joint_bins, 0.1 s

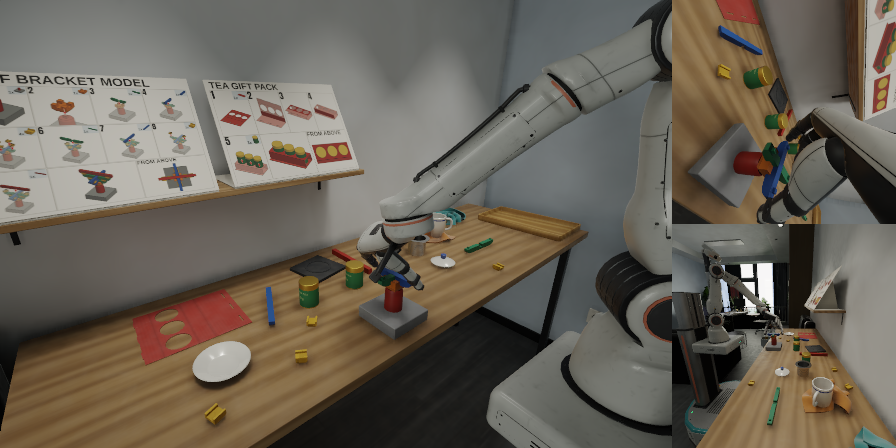R joints -37 2 132 -86 59 53, 507 102 140, 6 -60 -80, 100 9 1, 87, tips 21 -7 176, 21 140 178, 9 62 104, -14 57 93, -31 56 83. Torso joints 478. Base. Camera -29 634 536, 78 -52 -34, -56 -83 -1

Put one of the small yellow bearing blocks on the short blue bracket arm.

128 125 127 130 130 123 162 128 128 128 128 128 128 128 128 128 128 128 128 128 128 128 128 128 128 128
